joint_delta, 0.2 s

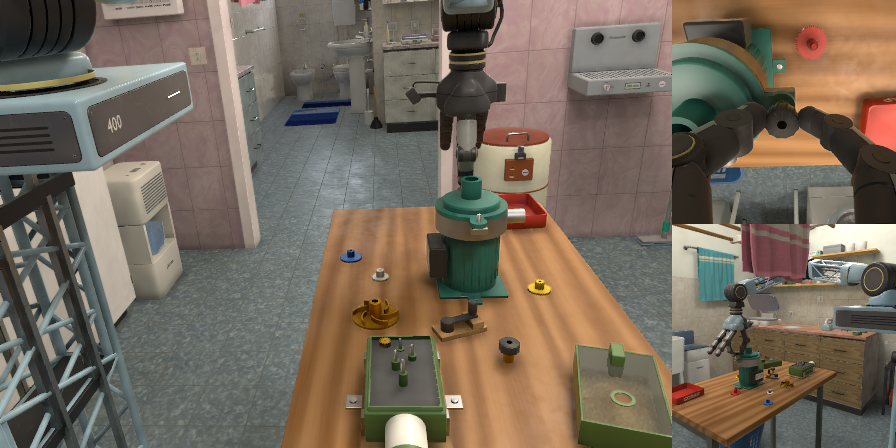R joints 24 77 73 107 -82 70 -4, 641 262 191, 0 0 -100, 10 99 0, 23, tips 0 -26 177, 30 126 156, 0 21 180, -30 126 156. Torso joints 678. Base. Camera 486 -658 488, -8 92 -39, 100 6 -7

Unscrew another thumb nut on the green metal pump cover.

R501510508498492511292485t500513498i500500500m500490498r500500500 B500500500
